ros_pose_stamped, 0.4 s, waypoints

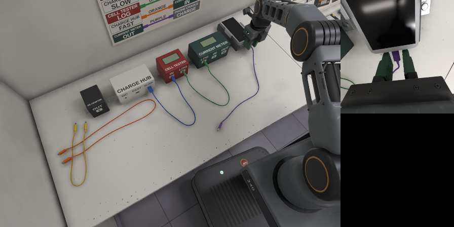R -147 -572 49, 0 1 -100, -99 -12 0, 23. Base. Camera 436 -61 793, -15 -40 -90, -93 37 -1
pose: {position: {x: -0.1472, y: -0.5721, z: 0.0494}, orientation: {x: -0.748, y: 0.664, z: 0.002, w: 0.003}}
gripper: {position: 0.0232}
base: {forward: 0.0000, left: 0.0000, turn_left: 0.000}

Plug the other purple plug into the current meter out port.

pose: {position: {x: -0.1461, y: -0.5717, z: 0.0666}, orientation: {x: -0.749, y: 0.663, z: 0.002, w: 0.004}}
